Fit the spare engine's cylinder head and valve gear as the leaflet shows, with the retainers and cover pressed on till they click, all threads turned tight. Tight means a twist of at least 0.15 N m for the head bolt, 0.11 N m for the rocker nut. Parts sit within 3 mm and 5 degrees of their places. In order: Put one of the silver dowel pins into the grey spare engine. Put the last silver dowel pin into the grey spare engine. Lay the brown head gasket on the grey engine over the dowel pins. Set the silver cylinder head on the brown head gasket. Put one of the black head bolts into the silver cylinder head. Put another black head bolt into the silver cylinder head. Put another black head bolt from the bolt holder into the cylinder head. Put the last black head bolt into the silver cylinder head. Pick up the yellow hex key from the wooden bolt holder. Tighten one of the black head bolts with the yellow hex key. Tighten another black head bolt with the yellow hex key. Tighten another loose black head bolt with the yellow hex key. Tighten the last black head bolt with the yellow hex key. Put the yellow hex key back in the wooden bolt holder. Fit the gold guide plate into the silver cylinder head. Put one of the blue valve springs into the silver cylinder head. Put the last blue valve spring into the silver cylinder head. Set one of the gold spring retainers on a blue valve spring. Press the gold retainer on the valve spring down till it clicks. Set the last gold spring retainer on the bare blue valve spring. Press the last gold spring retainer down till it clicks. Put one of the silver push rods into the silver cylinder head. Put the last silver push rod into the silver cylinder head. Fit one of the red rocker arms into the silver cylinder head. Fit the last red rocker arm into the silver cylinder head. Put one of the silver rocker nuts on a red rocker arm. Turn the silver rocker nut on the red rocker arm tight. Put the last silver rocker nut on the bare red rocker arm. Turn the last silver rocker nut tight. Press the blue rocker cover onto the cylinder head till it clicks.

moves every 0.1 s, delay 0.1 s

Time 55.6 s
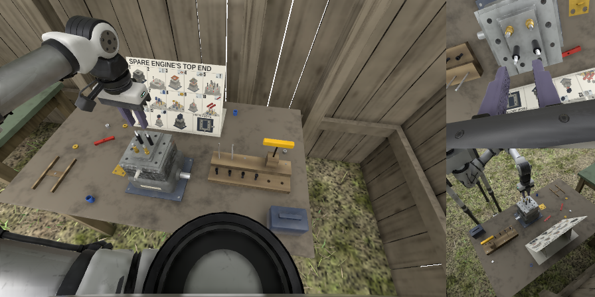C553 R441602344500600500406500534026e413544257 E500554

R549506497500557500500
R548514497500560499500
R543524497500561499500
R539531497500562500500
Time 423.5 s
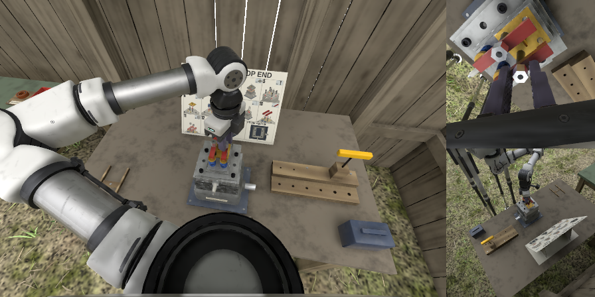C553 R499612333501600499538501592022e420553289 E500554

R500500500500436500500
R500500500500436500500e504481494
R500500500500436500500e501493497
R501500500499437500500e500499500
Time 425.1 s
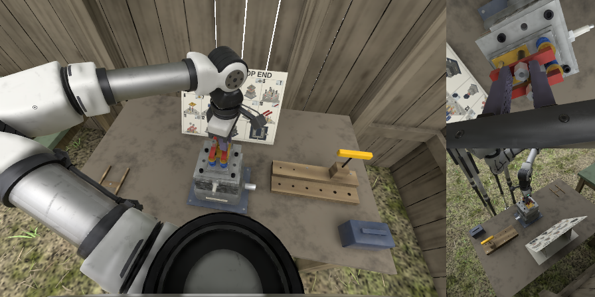C553 R499612333500600500466500406015e422543287 E500554

hold
hold
R500501501500514499500
R500501501500537499500
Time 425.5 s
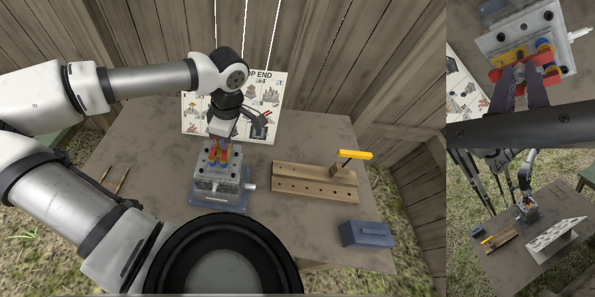C553 R499612333500600500462500408014e422543287 E500554

R500501501500557499500e493526506
R500501501501565499500
R500501501501566499500
R500501501501566499500
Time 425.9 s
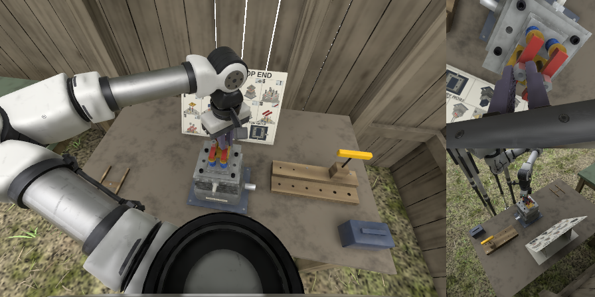C553 R499612333501600500407501464014e420553289 E500554

R500501501500566499500
R500501500500566499500
R500501500501565499500e498526505
R500501500501565499500
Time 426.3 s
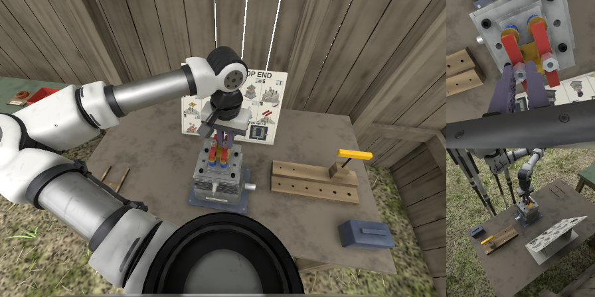C553 R499612333501600500413501550014e419561291 E500554

R499501500500566499500
R499501500500566499500e500507501
R499501500500566499500e499502499
R499501500500565499500
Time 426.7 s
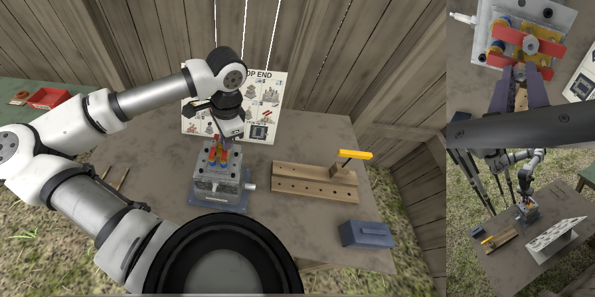C553 R499612333501600500485501599014e419565292 E500554

R499501500500565499500e501496499
R499501500500565499500
R499501500500566500500e500502501
R499501500500566500500e500498500
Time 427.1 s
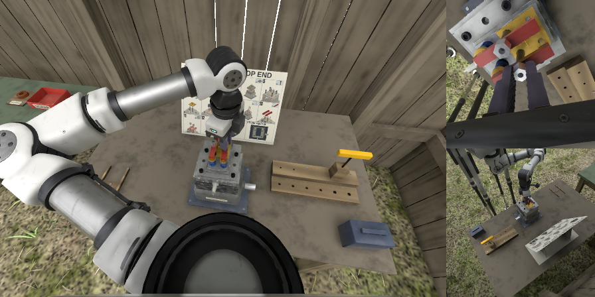C553 R499612333501600499567500574014e419566293 E500554

R499501501500552500500
R499501501500528500500
hold
hold
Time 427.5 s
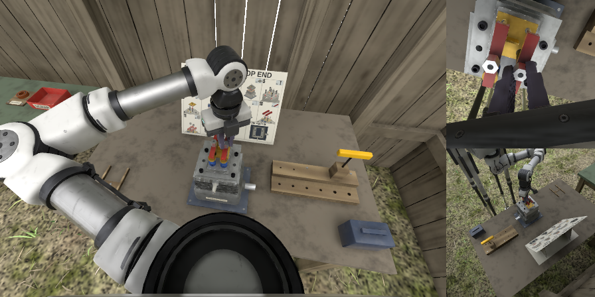C553 R499612333501600499593500536014e419565293 E500554

hold
R499501501500501500510
R499501501500501500508
hold
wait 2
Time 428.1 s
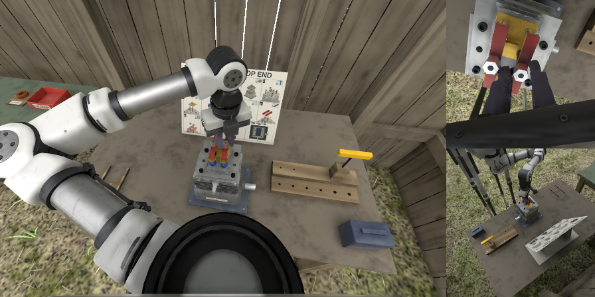C553 R499612333501600499593500536024e419566293 E500554

hold
R500496499
R500490499
R500480500500500500512
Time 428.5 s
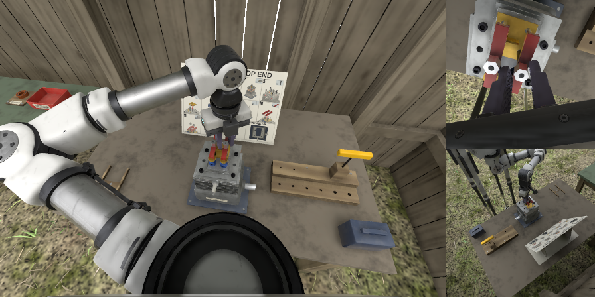C553 R499610333501600499594500535022e419565292 E500554

R500472500500498500500e503478498
R504473499500496500500e504466495
R510483495500494500500e506466497
R522496490500491500500
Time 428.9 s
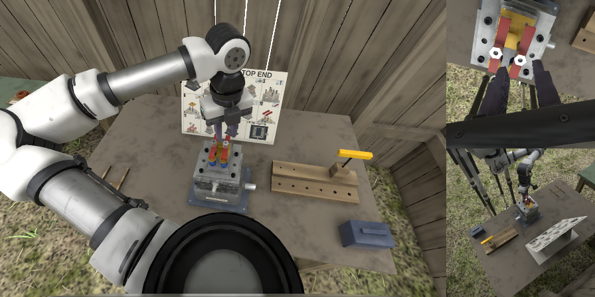C553 R500601333501600499592500539034e420557292 E500554

R536506484500488500500
R549514479500486500500e525494534
R556519475500484500500e534493541
R559522473500483500500
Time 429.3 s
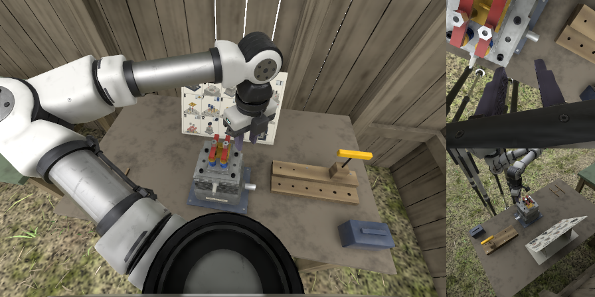C553 R518605325500600499583500556034e430549303 E500554

R560522473500482500500
R561523473500483500500e556490545
R561524473500483499500e562498544
R561524473500483499500e567502541
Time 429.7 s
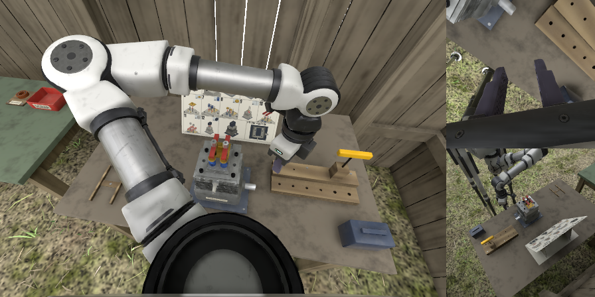C553 R542615314500600499567501574034e452545321 E500554

R560523473500483499500e571513538
R560523473500483500500e575518533
R561524473500483499500e576517525
R561523473500483499500
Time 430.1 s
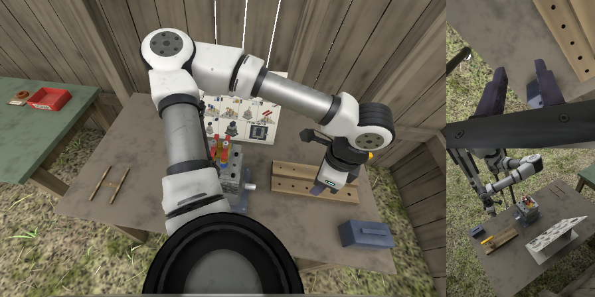C553 R566624304500600499548501588034e482550335 E500554

R560523472500483499500
R560523473500483500500
R560523473500483500500
R558522475500484499500
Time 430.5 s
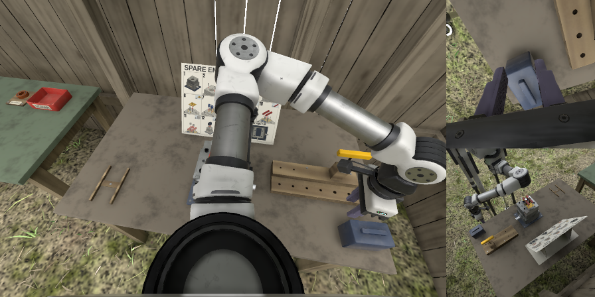C553 R589633293500600499527501596034e512554336 E500554

R553520477500485499500
R542516482500488499500
R528511487500491500500
R516506494
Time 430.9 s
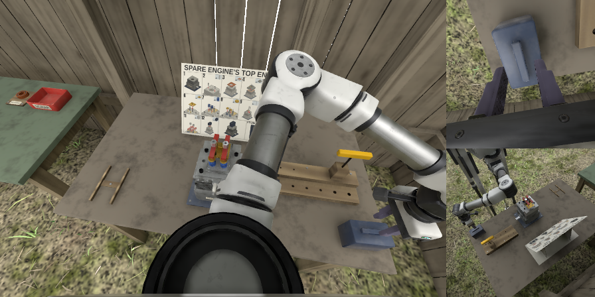C553 R607640285500600499510501599034e532558332 E500554

hold
hold
R500500500
hold
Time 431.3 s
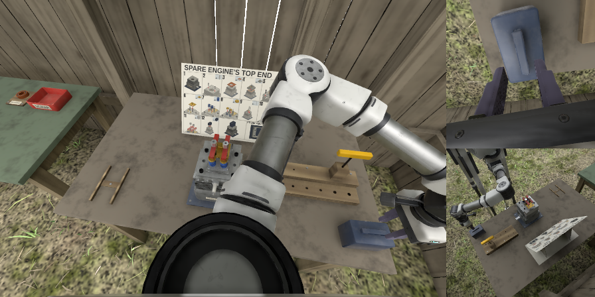C553 R608641284500600499509501600034e533559331 E500554

R500501500
R499506501
R499513502501500500500
R499524502
R499531501501501500500
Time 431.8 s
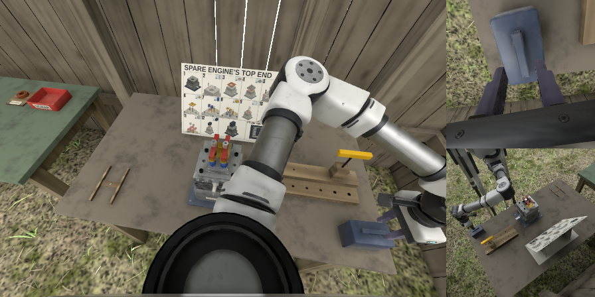C553 R608644285500600500509500600034e534561331 E500554

R499529501
R500520500
R500510500
hold
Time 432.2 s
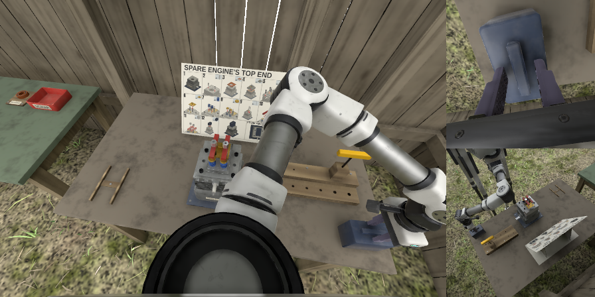C553 R608654285500600500510500600034e535565331 E500554

hold
R500500500500500500466
hold
hold
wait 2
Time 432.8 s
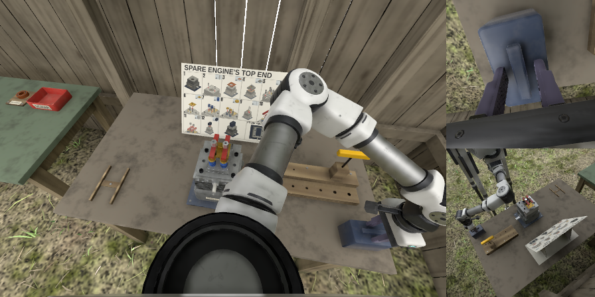C553 R608654285500600500510500600019e536566331 E500554

hold
hold
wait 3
R500494500
R499488500
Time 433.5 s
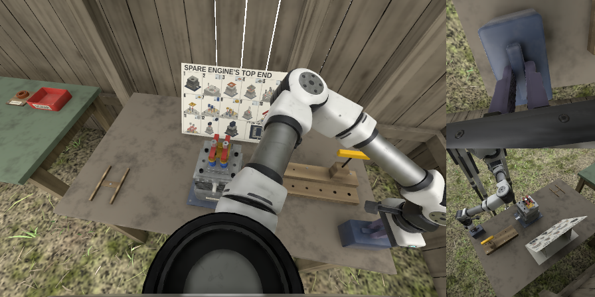C553 R608654285500600500510500600013e535566331 E500554

R493481503500503500500
R484476506500508500500
R470470510500514500500
R459466514500519500500
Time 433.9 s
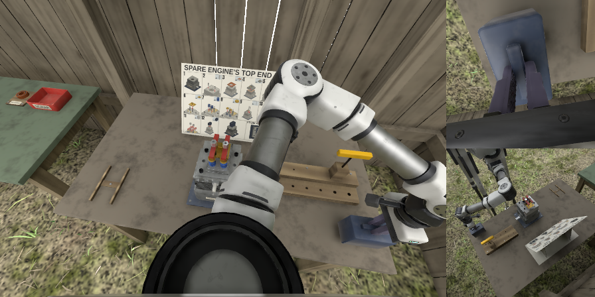C553 R602645287501600500520499598013e528560333 E500554

R450464517500523500500
R446464519500525500500
R444465519500526501500
R444465519500526501500
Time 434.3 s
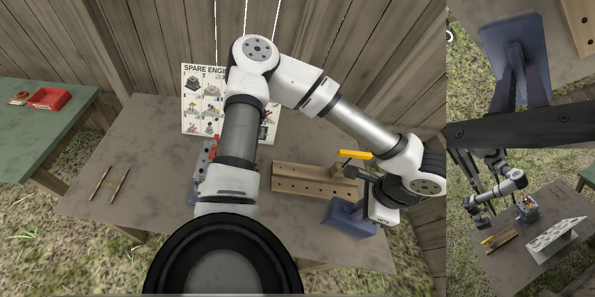C553 R581631294501600500550499586013e503551336 E500554

R443466520500525501500
R443466520500525501500
R442467520500525501500
R442467520500526501500e425506479
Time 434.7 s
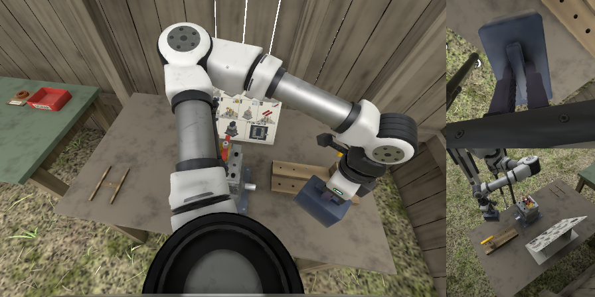C553 R559617301501600500577499564013e474547332 E500554

R442467520500526500500
R442467520500526500500
R442468520500525501500
R442468519500525501500e442517462
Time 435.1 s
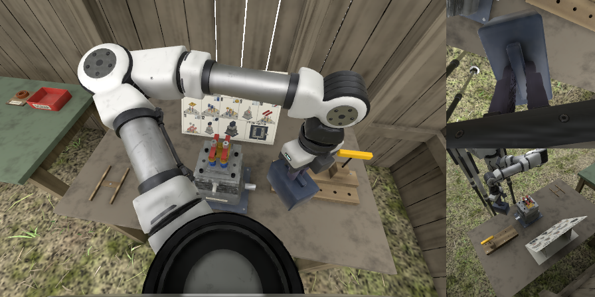C553 R536604309501600500594499533013e445552319 E500554

R442467519500525501500e447505454
R443467519500525500500e450489443
R447470518500523500500e460480441
R455474516500520500500e471482449
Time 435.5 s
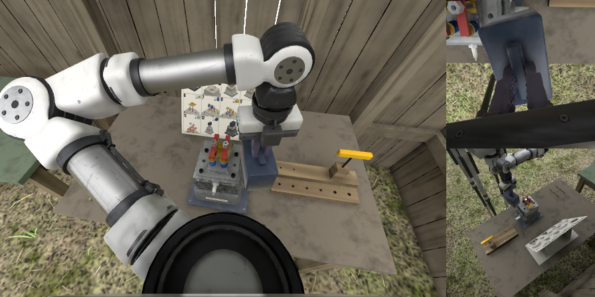C553 R514592316501600500600499500013e426551298 E500554

R468481511500515501500e482485463
R479488507500510501500e491493479
R490494504e496498491
hold
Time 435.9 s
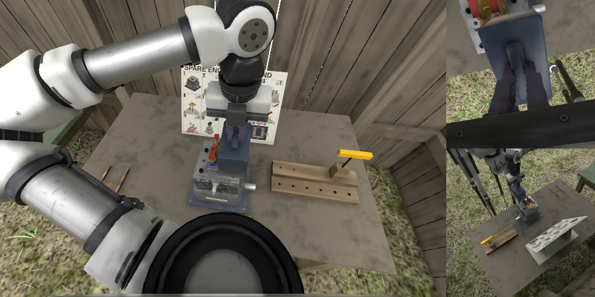C553 R504586320500600500599500485013e421548288 E500554

hold
hold
R497500506
R493500512
R488500521e497500496
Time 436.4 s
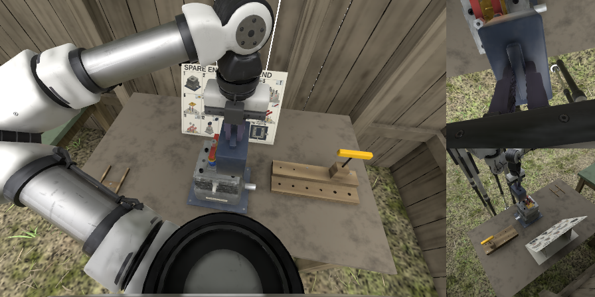C553 R503586321500600500599500485013e421548288 E500554

R485500526e497491490
R483501528e499490491
R485504525
R491514517
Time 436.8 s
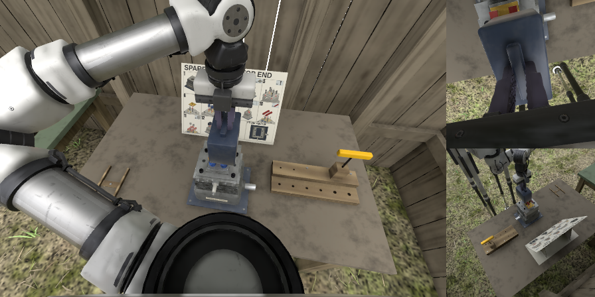C553 R497587331500600500599500485013e420546286 E500554

R496526508
R499535502
R500537500
R500530500
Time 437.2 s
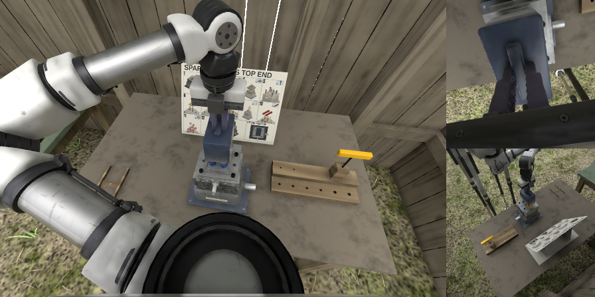C553 R495596334500600500599500485013e419551287 E500554

R500521500
R500513500
R500510499
R500506499
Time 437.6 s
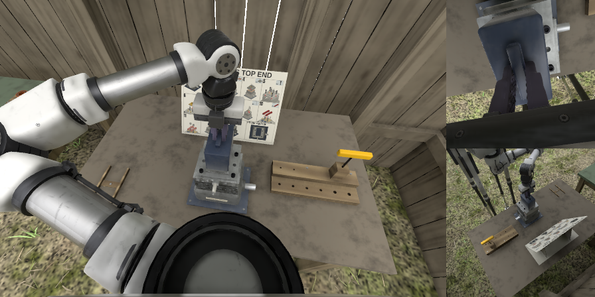C553 R495605334500600500599500485013e418556287 E500554

hold
R500506499
hold
hold
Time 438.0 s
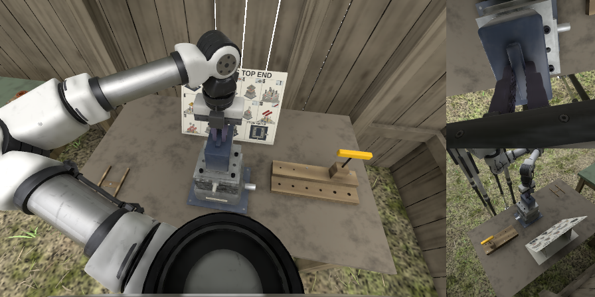C553 R495605334500600500599500485013e418556288 E500554

R500499499
R500490499
R500477499
R500467499
R500463499e504481497
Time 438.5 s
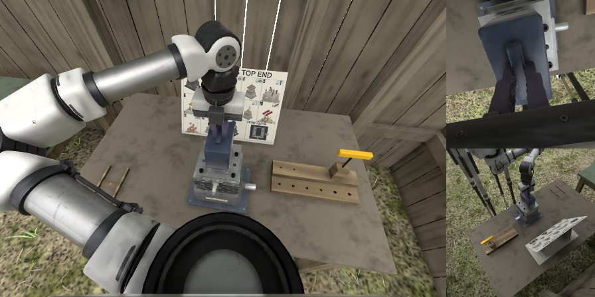C553 R495598334500600500599500485013e419553287 E500554

R501465499e504481497
R504472495e504484498
R508481488e503488499
R516490478e503489499
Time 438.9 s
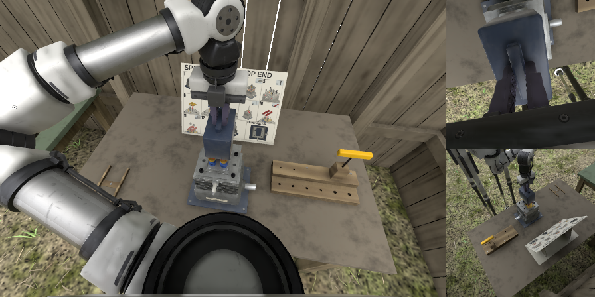C553 R497587332500600500599500485013e420546286 E500554

R521496471
R520500472
R514500480
R508500490
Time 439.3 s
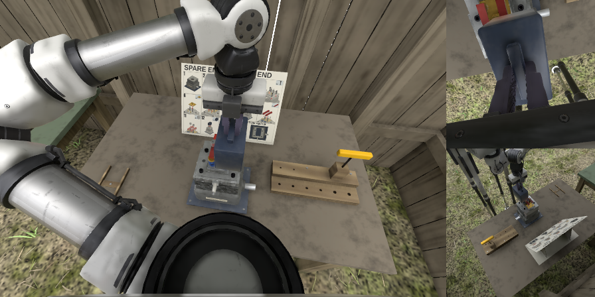C553 R503586323500600500599500485013e422543286 E500554

hold
hold
hold
R496500505
R491500512
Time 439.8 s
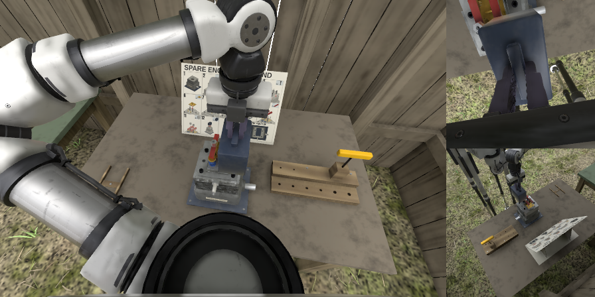C553 R505586321500600500599500485013e422543286 E500554

R485501520
R482501524
R482502525
R484505522e497506499
